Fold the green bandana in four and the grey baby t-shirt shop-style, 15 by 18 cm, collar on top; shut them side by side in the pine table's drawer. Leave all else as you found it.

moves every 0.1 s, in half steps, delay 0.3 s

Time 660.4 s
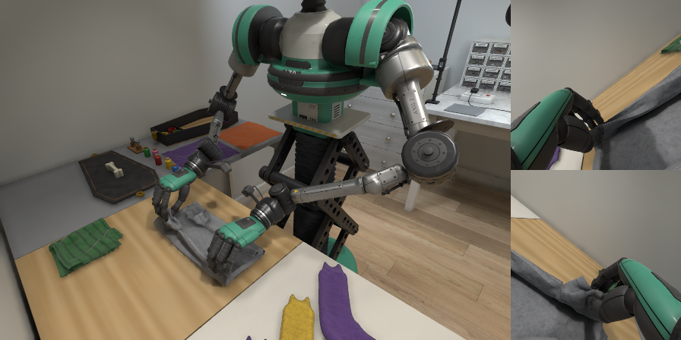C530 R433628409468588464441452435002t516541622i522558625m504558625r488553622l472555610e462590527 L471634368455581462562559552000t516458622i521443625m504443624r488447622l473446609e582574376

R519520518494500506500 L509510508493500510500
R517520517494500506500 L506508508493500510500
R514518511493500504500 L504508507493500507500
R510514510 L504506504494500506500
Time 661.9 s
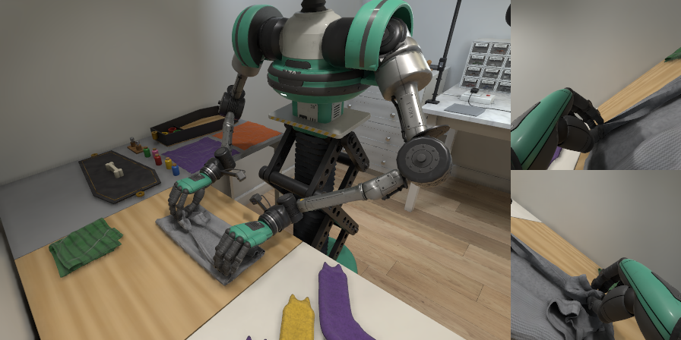C530 R440635415462582457445443439002t516541622i522558625m504558625r488553622l472555610e471592535 L473637370446571454554571545000t516458622i521443625m504443625r488447622l473446609e583578380

R493502493 L497500497
R493500493 L497500497
R494500494 L497500497
R496500496
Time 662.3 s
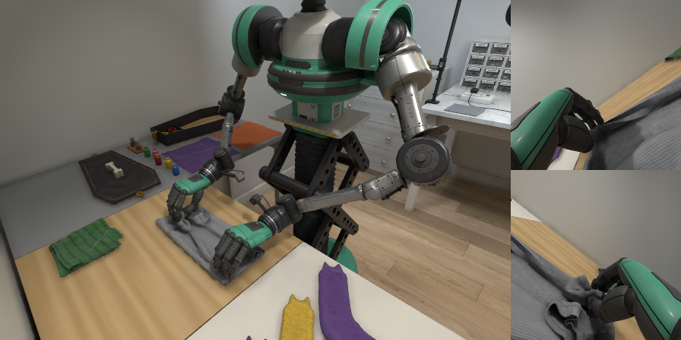C530 R439635414462582457445443439002t516541622i522558625m504558625r488553622l472555610e470592534 L473637370446571454554571545000t516458622i521443625m504443625r488447622l473446609e583578380

R496502496 L499500499
hold
hold
hold
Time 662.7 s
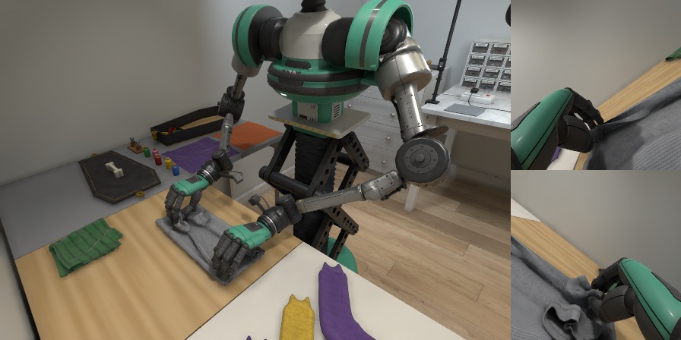C530 R438636413462582457445443439002t516541622i522558625m504558625r488553622l472555610e470593533 L472637370446571454554571546000t516458622i521443625m504443625r488447622l473446609e582578380

R500498500 L500498500t501490497
R500496500t500506498i499495498m500498499r500502500l500503500 Lt500495498i499506497m500502499r500498500l500498500
Rt499495501i499502500m500504500r500509500l500508500 L501496499t499505501i500499499m500497500r500493500l500494500
Rt499489502i500506501m500507501r500508499l499510500 L501496499t499511502i500495500m500494500r500491500l498490500
Rt499488502i500507501m500507501r500509500l500509500 L500496500t500512503i500493501m500494501r500492500l499491500
R501498501t500491501m500504500r500506500 Lt500508502i500495501r500495500l500494500
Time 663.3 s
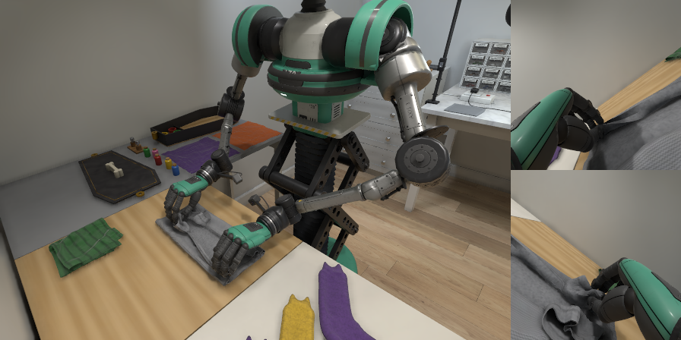C530 R437636413462582457445443439002t516541622i521558625m504558625r488553622l472555610e470593532 L472637369446571454554571545000t516458622i521443625m504443625r488447622l473445609e582578380

Rt500496501i500502500m500501500
Rt500499500 Ll501499500
R500500500
hold
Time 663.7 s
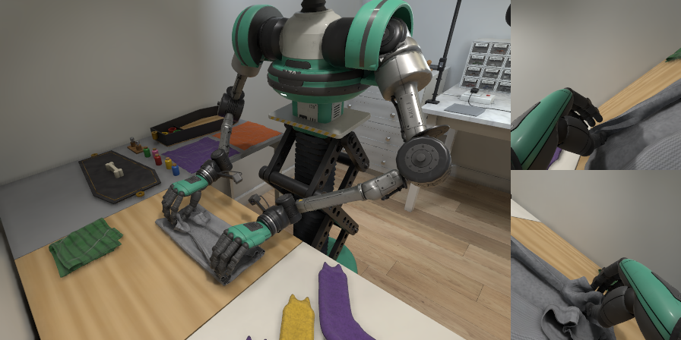C530 R437635413462582457445443439021t515529624i521565626m504565626r488564622l472566610e470593532 L472636369446571454554571545018t515469625i521437626m504437625r488437622l472435609e582578379

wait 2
L501498501
R504498501 L503498503
R507496504 L506498506
R509494506 L506496508501500499500
R507490510 L510494510
R507486510t500499500i500501500m500501500r500501500l500502500 L513490510501500499500t500501500i500498500m500499500r500498500l500498500
